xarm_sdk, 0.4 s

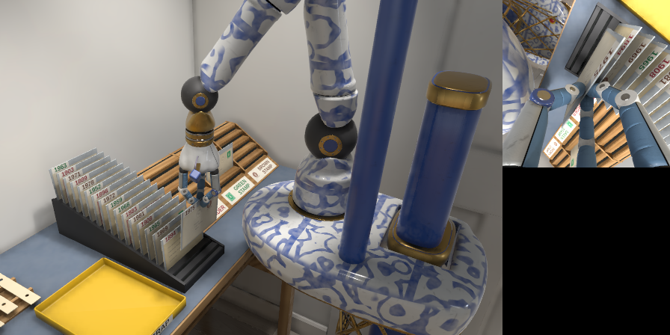R 296 160 180, 3 0 -100, 100 0 3, 0, tips 0 -9 146, 6 4 146, -6 4 146. Base. Camera -192 815 704, 42 -77 -47, -87 -49 3
arm.set_servo_cartesian([295.9, 160.1, 180.0, 178.4, -0.1, 90.2])
arm.set_gripper_position(0)
arm.move_thumb(0.0, -9.4, 146.3)
arm.move_index(6.0, 4.0, 145.7)
arm.move_middle(-6.0, 4.4, 145.9)
base.move(0.0, 0.0, 0.0)

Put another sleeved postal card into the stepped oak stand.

arm.set_servo_cartesian([309.9, 68.4, 232.5, 179.0, 0.7, 90.1])
arm.move_thumb(0.0, -1.0, 142.0)
arm.move_index(-3.3, -1.9, 139.7)
arm.move_middle(3.3, -1.8, 140.0)
base.move(0.0, 0.2, 0.0)
